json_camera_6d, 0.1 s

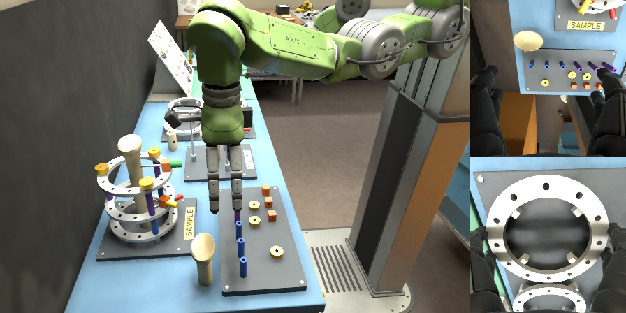R -26 -219 1358, 0 84 54, 8 54 -84, 126, tips 18 -82 141, 18 83 141, -18 83 142, -18 -83 141. L -20 38 591, 0 84 54, -8 -54 84, 126, tips 18 74 147, 18 -74 147, -18 -74 147, -18 74 147. Base. Camera 564, 0 -84 -54
{"right": {"position": [-0.026, -0.219, 1.358], "rotation": [0.997, -0.041, 0.065, 0.077, 0.541, -0.837], "gripper": 0.126, "thumb": [0.018, -0.082, 0.141], "index": [0.018, 0.083, 0.141], "middle": [-0.018, 0.083, 0.142], "ring": [-0.018, -0.083, 0.141]}, "left": {"position": [-0.020, 0.038, 0.591], "rotation": [-0.997, 0.044, -0.062, -0.076, -0.541, 0.837], "gripper": 0.126, "thumb": [0.018, 0.074, 0.147], "index": [0.018, -0.074, 0.147], "middle": [-0.018, -0.074, 0.147], "ring": [-0.018, 0.074, 0.147]}, "base": [0.000, 0.000, 0.000]}

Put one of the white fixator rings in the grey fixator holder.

{"right": {"position": [-0.026, -0.225, 1.355], "rotation": [0.997, -0.041, 0.065, 0.077, 0.542, -0.837], "gripper": 0.126, "thumb": [0.018, -0.058, 0.149], "index": [0.018, 0.044, 0.150], "middle": [-0.018, 0.045, 0.151], "ring": [-0.018, -0.044, 0.150]}, "left": {"position": [-0.018, 0.038, 0.595], "rotation": [-1.000, 0.017, -0.017, -0.024, -0.543, 0.839], "gripper": 0.120, "thumb": [0.018, 0.066, 0.147], "index": [0.018, -0.065, 0.147], "middle": [-0.018, -0.065, 0.147], "ring": [-0.018, 0.065, 0.147]}, "base": [0.000, 0.000, 0.000]}
